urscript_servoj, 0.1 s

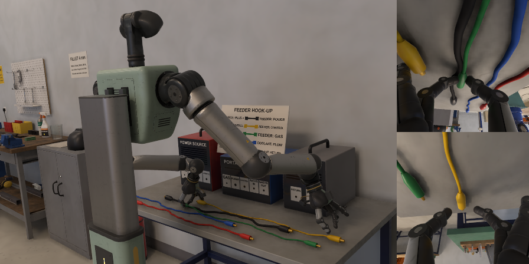R joints 14 37 -5 70 -57 -75 54, 485 -558 54, 0 -42 -91, 100 -2 1, 42, tips 0 -31 145, 23 103 129, 0 29 147, -23 103 129. L joints 8 12 -33 87 -40 -102 70, 420 182 20, 3 44 -90, -100 2 -2, 10, tips 0 13 143, 23 -97 134, 0 -15 141, -23 -97 134. Torso joints 908. Base. Camera -848 -1181 680, 71 69 -16, 69 -72 -7
servoj([0.2396, 0.6543, -0.0879, 1.2189, -0.9881, -1.3054, 0.9338]) # right
rq_move(171) # right
set_thumb([0.000, -0.031, 0.145]) # right
set_index([0.023, 0.103, 0.129]) # right
set_middle([0.000, 0.029, 0.147]) # right
set_ring([-0.023, 0.103, 0.129]) # right
servoj([0.1461, 0.2175, -0.5822, 1.5219, -0.6979, -1.7887, 1.2189]) # left
rq_move(234) # left
set_thumb([0.000, 0.013, 0.143]) # left
set_index([0.023, -0.097, 0.134]) # left
set_middle([0.000, -0.015, 0.141]) # left
set_ring([-0.023, -0.097, 0.134]) # left
set_torso([0.908])
set_base([0.000, 0.000, 0.0000])

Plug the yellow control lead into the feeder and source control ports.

servoj([0.2407, 0.6526, -0.0838, 1.2199, -0.9933, -1.3098, 0.9347]) # right
rq_move(169) # right
set_middle([0.000, 0.028, 0.147]) # right
servoj([0.1429, 0.2114, -0.5786, 1.4948, -0.7000, -1.7745, 1.2088]) # left
rq_move(255) # left
set_thumb([0.000, -0.007, 0.132]) # left
set_index([0.023, -0.091, 0.139]) # left
set_middle([0.000, 0.015, 0.128]) # left
set_ring([-0.023, -0.091, 0.139]) # left
set_torso([0.907])
set_base([0.000, 0.000, -0.0002])
